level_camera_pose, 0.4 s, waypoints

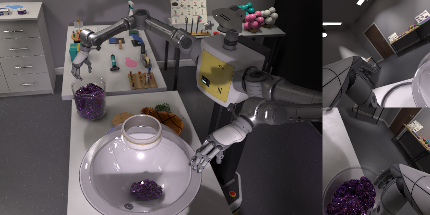R -416 941 1487, 14 98 15, -66 21 -72, 59, tips 12 13 134, 24 89 135, 7 88 136, -11 90 131. L 181 696 613, -30 93 -22, 75 38 54, 104, tips 9 10 133, 25 -112 135, 6 -113 135, -11 -113 131. Base. Camera 1204, 3 62 78, 100 -5 0
R396735622514598515434521428059t500500500i500500500m500500500r500500500 L545674403470593478575538554104t500500500i500500500m500500500r500500500 B500500500

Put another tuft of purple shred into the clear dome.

R399737622518596520433527431063t500497500i500503500m500503499r500502500 L545674403470593478575537555104 B500500501
